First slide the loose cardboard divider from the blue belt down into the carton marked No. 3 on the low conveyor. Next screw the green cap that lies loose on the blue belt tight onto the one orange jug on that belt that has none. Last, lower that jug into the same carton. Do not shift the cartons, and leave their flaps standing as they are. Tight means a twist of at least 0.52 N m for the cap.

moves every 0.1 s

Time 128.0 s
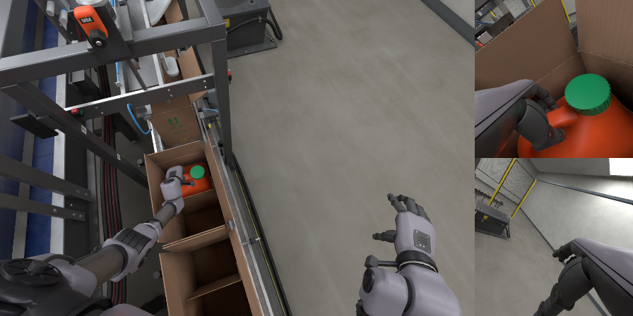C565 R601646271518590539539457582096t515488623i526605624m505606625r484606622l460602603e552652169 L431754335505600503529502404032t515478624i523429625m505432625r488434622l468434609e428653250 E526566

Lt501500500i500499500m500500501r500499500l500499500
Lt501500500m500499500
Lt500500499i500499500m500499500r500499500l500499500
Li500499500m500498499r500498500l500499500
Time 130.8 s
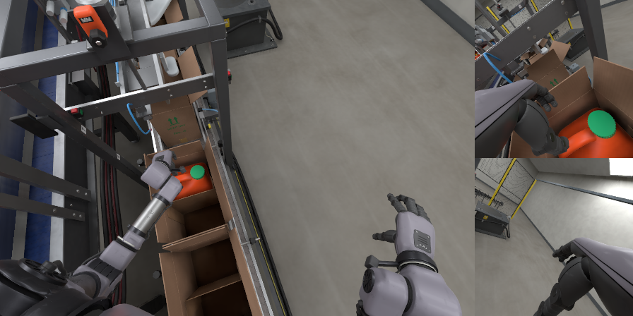C565 R601646271518590539539457582096t515488623i526605624m505606625r484606622l460602603e552652169 L431707334505600503529502404058t515490624i524417625m505417625r486417622l464416610e412651231 E526566

L511450503502506500500
L517455503503509499500
L523459503505512498500
L526464503506513498500
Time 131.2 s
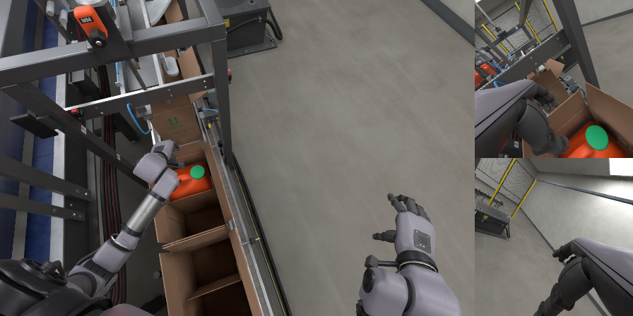C565 R601646271518590539539457582096t515488623i526605624m505606625r484606622l460602603e552652169 L440688335507599509514508401058t515490624i524417625m505417625r486417622l464416610e410650231 E526566

L524471503505513499500
L519478503504511499500
L513485503503507499500
L507492501502503499500
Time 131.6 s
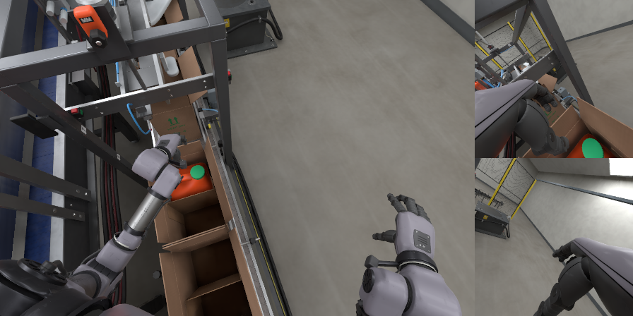C565 R601646271518590539539457582096t515488623i526605624m505606625r484606622l460602603e552652169 L447679337510599513501513401058t515490624i524417625m505417625r486417622l464416610e412651232 E526566

hold
L500500500
hold
hold
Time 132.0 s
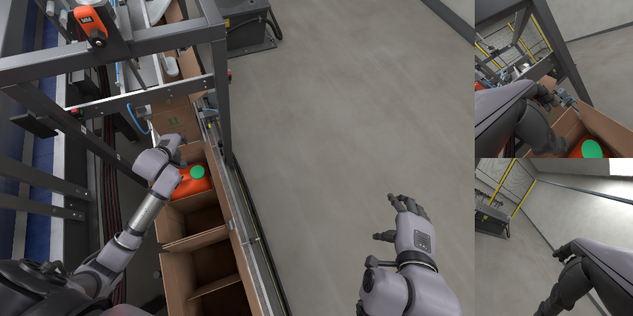C565 R601646271518590539539457582096t515488623i526605624m505606625r484606622l460602603e552652169 L447679337510599513501513401058t515490624i524417625m505417625r486417622l464416610e412651232 E526566

hold
hold
hold
hold
